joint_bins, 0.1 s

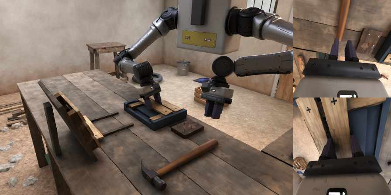R joints 46 26 -71 108 -117 81 -10, 401 -7 52, -10 35 -93, 98 -11 -15, 44. L joints 69 68 -90 130 -129 75 61, 423 314 129, 33 8 -94, -10 -99 -11, 20. Torso joints 384. Base. Camera 1063 655 493, -62 -67 -40, -73 68 -1

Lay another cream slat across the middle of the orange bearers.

129 128 128 127 129 128 127 92 128 128 128 128 128 128 128 54 128 128 128 128
